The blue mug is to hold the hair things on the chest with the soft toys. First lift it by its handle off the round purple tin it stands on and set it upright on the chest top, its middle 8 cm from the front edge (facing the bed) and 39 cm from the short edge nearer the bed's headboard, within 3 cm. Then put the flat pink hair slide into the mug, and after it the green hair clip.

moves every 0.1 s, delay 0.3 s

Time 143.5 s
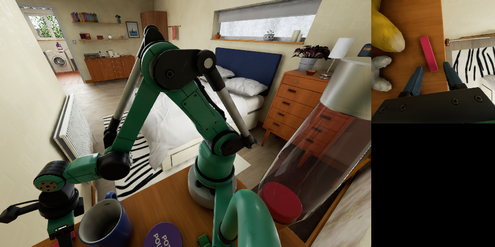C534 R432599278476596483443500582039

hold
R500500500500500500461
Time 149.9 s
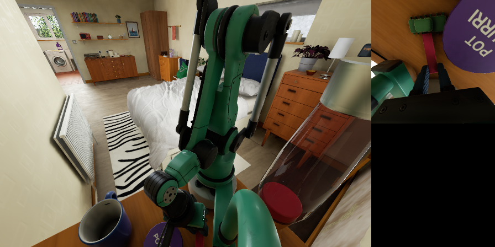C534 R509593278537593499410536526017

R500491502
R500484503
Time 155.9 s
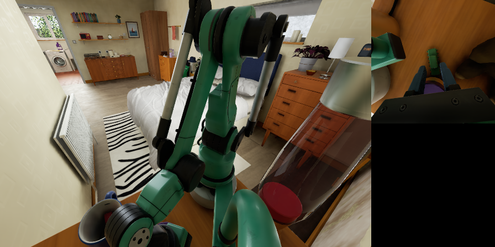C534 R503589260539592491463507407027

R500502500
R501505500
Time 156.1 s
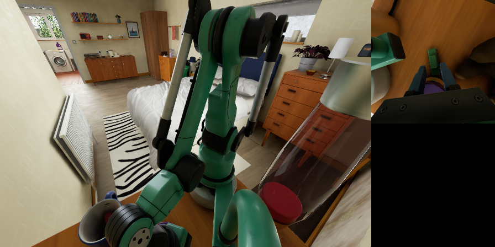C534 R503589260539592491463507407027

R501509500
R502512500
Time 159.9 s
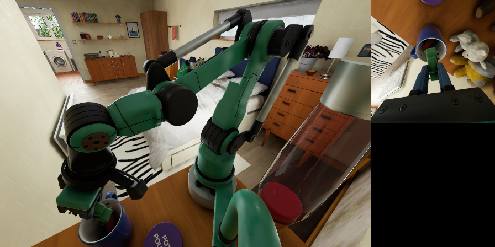C534 R459564278462593501497500400017

R500513500
R500518500
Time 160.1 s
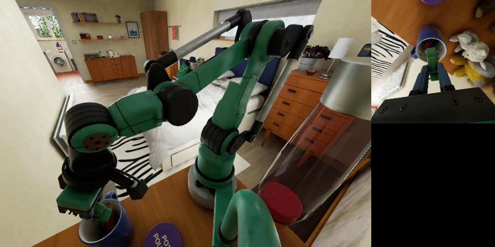C534 R459565278462593501497500400017

R499523500
R499526500
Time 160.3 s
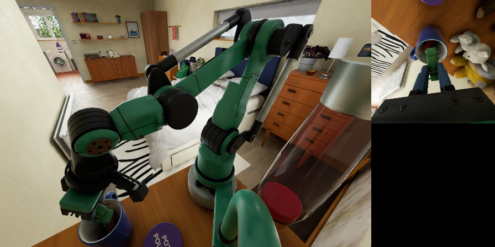C534 R459568278462593501497500400017

R500523500
R501520500
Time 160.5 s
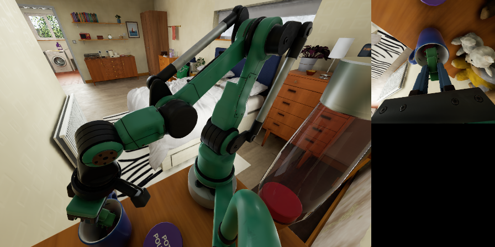C534 R458573278462593501497500400017

R501515500
R500508500500500500510
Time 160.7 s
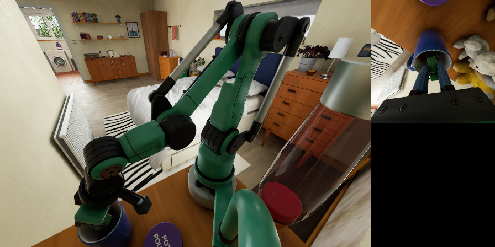C534 R458578278462593501497500400017

R500504500
R500501500
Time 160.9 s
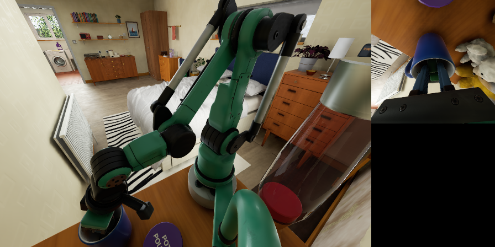C534 R458581278462593501497500400017

hold
hold
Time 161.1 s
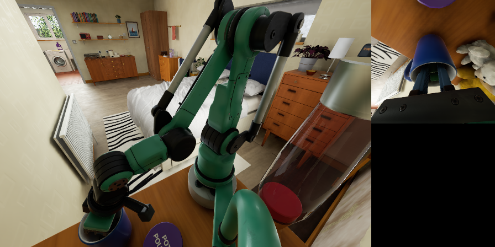C534 R458582278462593501497500400017

hold
hold
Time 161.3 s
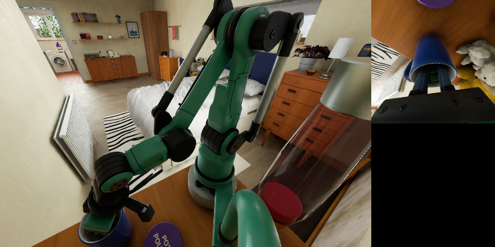C534 R458582278462593501497500400027

hold
R500496500
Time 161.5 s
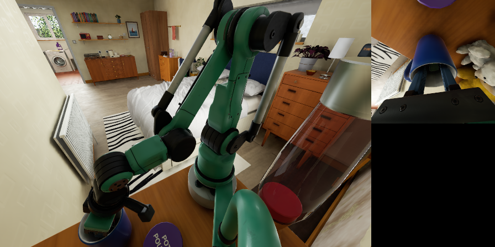C534 R458582278462593501497500400027

R500490500
R500481500
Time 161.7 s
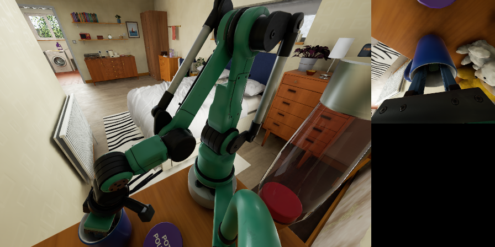C534 R458582278462593501497500400027

R500474500
R500467500
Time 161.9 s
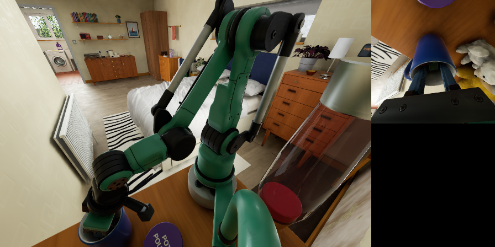C534 R458580278462593501497500400027

R500462500
R500463500
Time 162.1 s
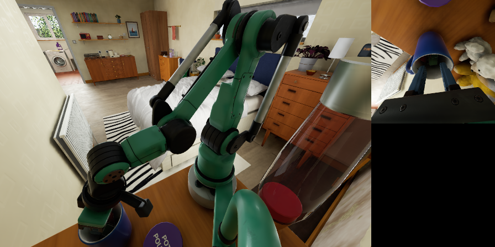C534 R458575278462593501497500400027

R500468500
R500477500
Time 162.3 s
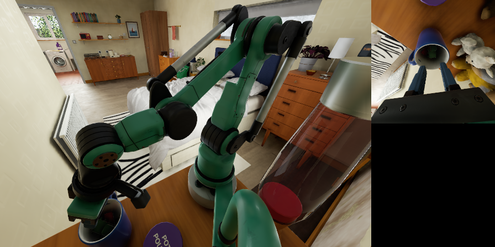C534 R458566278463593501497500400027

R500487500
R499494500
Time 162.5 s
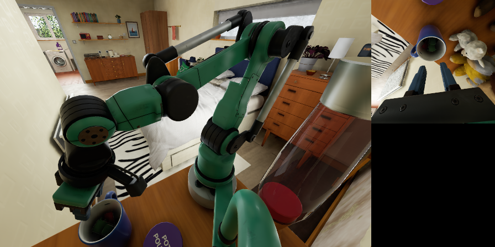C534 R459559278463593501497500400027

hold
hold
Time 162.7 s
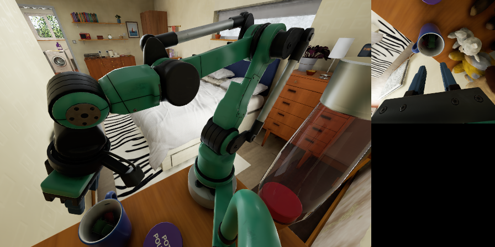C534 R459555278462593501497500400027

R500500500
hold
